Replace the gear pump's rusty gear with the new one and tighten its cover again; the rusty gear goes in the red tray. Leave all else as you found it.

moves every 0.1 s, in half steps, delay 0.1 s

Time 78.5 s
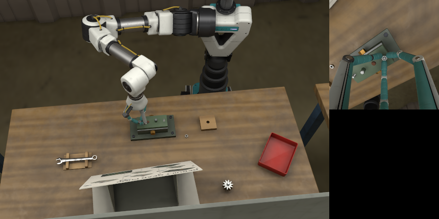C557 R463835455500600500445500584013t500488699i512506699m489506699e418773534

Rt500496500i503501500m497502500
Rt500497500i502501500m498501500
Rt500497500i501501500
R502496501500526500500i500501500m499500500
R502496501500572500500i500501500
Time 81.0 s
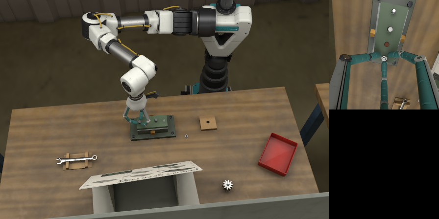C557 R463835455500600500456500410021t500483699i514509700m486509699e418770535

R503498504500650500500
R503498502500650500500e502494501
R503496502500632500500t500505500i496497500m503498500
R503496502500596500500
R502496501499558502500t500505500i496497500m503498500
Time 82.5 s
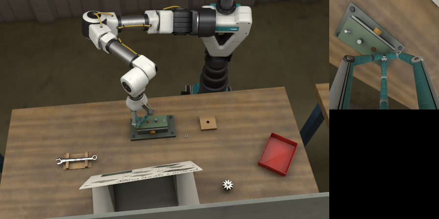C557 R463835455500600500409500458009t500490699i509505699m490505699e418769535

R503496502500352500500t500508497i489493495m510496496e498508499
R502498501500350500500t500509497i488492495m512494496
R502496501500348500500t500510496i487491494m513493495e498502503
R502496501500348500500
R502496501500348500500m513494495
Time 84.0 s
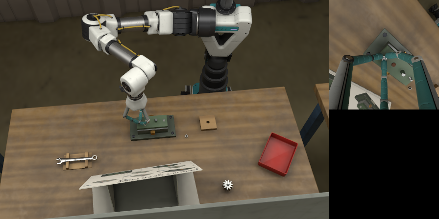C557 R463835455500600500587500549008t500490699i510504699m491505699e418772534

R503498502500348500500e498504503
R503498502500348500500
R505496503500350500500
R505498503500350500500
R503498502500356500500t500508498i489494496m509495497
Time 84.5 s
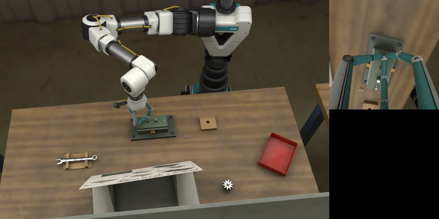C557 R463835455500600500498500600008t500490698i510505699m491506699e418773534

R503498502500386500500t500502499i496498499m503498499e498506503
R503498502500422500500t500499500i501500500m499500500
R503498502500458500500t500498500i501501500
R503498504t500498500i501501500m499501500
Rt500498500i501501500m498501500
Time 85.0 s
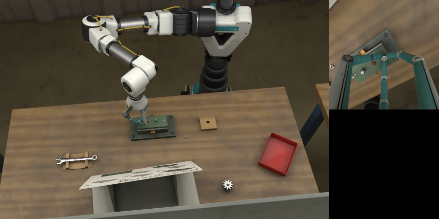C557 R463835455499600500445499584013t500488699i512506700m489506699e418773534

Rt500497500i502501500m497502500
Rt500498500m498501500
Ri502501499
R502496501500526500500t500499500m499500500
R502496501500572500500t500498501i501501500
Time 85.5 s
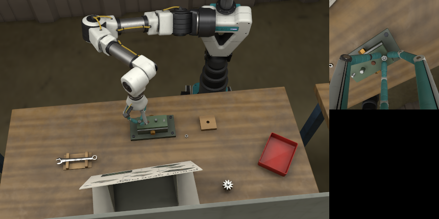C557 R463835455500600500448499585018t500485699i514507699m487508699e418774534

R502498501500614500500e499496506
R503498502500638500500
R503496502499646502500
R503496502499650502500
R502498501499650502500e500496504
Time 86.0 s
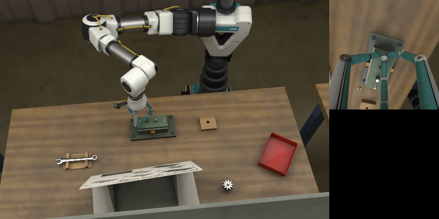C557 R463834455500600500535500593021t500483700i515508700m486508699e418773534

R501498503500650500500
R501496503500650500500
R503496502500652500500
R503498502500652500500e500500500
R503498502500650500500
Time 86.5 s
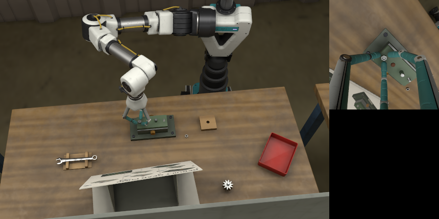C557 R463835455500600500597500524021t500483700i515508700m486508699e418772534

R502498501499650502500e500494504
R502498501499650502500
R502496501500652500500
R503496502500652500500e499496506
R503496504500652500500
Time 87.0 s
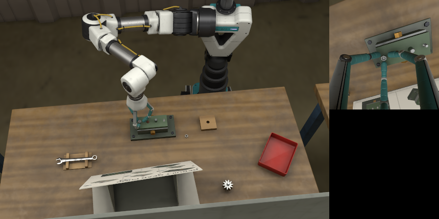C557 R463835455500600500558500419021t500483700i515508700m486508699e418771535

R503496504500650500500
R502498501500650500500e499496506
R502496501500650500500
R502496501499650502500
R503498502500652500500
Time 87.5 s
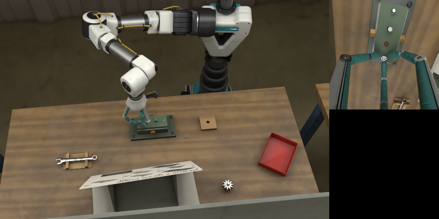C557 R463834455500600500457500410021t500483700i515508700m486508699e418770535

R503498504500652500500e500496504
R503498504500652500500
R503496504499630502500t500506500i495498500m504498501
R503498502499596502500
R502498501500558500500t500506500i495497500m504498500
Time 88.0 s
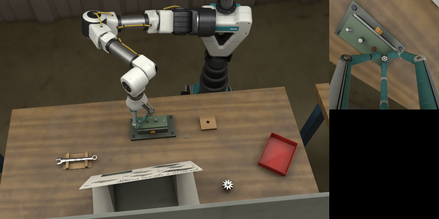C557 R463835456500600500401500485013t500488700i512507700m488507700e418769535

R502496501500528500500t500506500i495497500m505497500
Rt500502499i498498499m503498499
Rt500506498i492496497m508495497
Rt500509496i487493494m513492494
Rt500512495i485492493m515491493
Rt500508497i490495496m510494496
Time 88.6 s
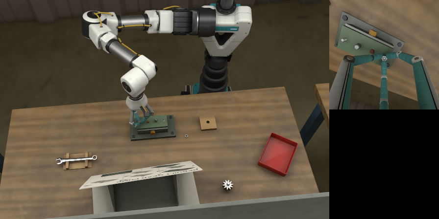C557 R463835455500600500400500498009t500490699i509506699m490505700e418769535

Rm510495496
hold
R503496502
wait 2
R503494502500452500500
R503494502500404500500e499502502
R503494502500368500500
R503492502500356500500
R502492501500352500500t500508497i490492496m513494495e498504503
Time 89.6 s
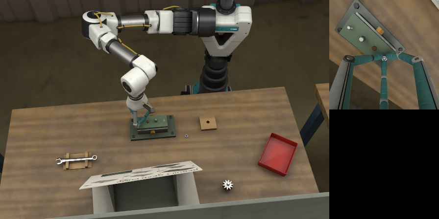C557 R463834455500600500414500449009t500490699i509507699m490505700e418769535

R502492501500350500500t500509497i489491495m515493494e499502502
R502492501500348500500t500510496i488491494m516492493
R503492502500348500500t500511496
R503492502501348498500m516493494
R503492502501350498500i488493495e499508497
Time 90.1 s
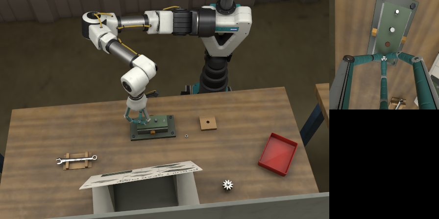C557 R463834456500600500504500400008t500490699i509505699m490505700e418770535

R504492500500350500500e499502502
R504492500500350500500e499500502
R504492500500348500500e498506499
R504492500500348500500e498508499
R504494500500348500500e497510501
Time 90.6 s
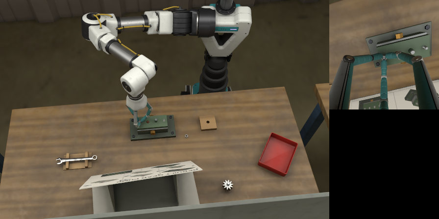C557 R463834455500600501590500456008t500490699i509505699m491505700e418771534

R503492502500350500500i487494495m514493494
R505492503500350500500e499504502
R505492503500350500500e498504503
R505492503500348500500e498504503
R505494503500348500500e498510499
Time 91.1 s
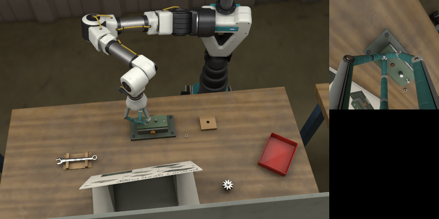C557 R463834455500600500581500558008t500490699i510505700m491505700e418772534

R503494502500348500500
R503492502500348500500i486493494m513492494e499504502
R503494502500350500500
R503494502500356500500
R503498502501386498500
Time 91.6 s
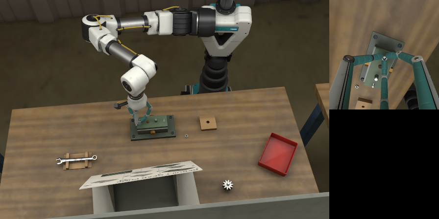C557 R463833455499600500487500599008t500490699i510505699m491506699e418773534

R502498501501422498500
R502498501500458500500
hold
Rm513490494
hold
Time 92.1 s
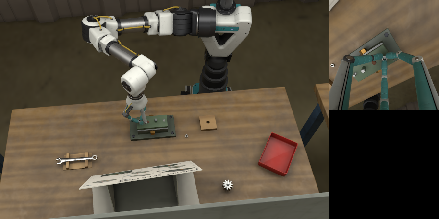C557 R463833455500600500445500584008t500490699i510505699m491506699e418773534

hold
R503480502500502500500t500512496i484492493m515490493
R503466502500506500500t500513495i483492492m516489492
R504462497500516500500
R503472495500528500500i483491493m517489492e504484497
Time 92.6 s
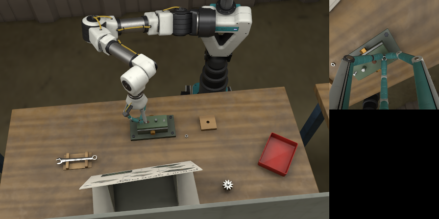C557 R463830455500600500447500585008t500490699i509506699m490505699e418772533

R503484483500556500500
R504490472500582500500m518489492
R506496464500606500500
R506498460499620502500e515482469
R505498457499628502500e516478472
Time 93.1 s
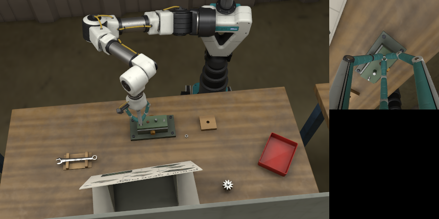C557 R464828450500600501494499600008t500491699i509506699m490505699e420769529

R505496457499632502500
R506496456499632502500
R506496456499632502500
R506496456497632501500e520478468
R505498457497632501500e520476472
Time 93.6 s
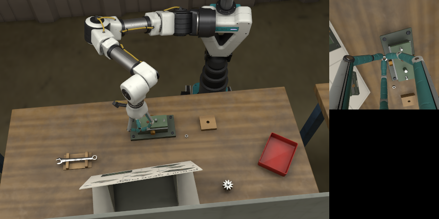C557 R465828441500600501577500564008t500491699i509506699m490505699e424764522

R505496457497632501500
R505500457498632499500t500512496i484490493m518490492
R505512457500630500500e521490466
R504532459500622500500e521492466
R505560471500592500500
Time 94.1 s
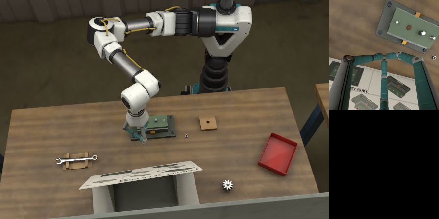C557 R465829431500600500597500476008t500491699i509505699m491505699e429760515

R503584483499558502500
R501592494497528501500
R501584498497512501500
R503564502498504499500
R503542504
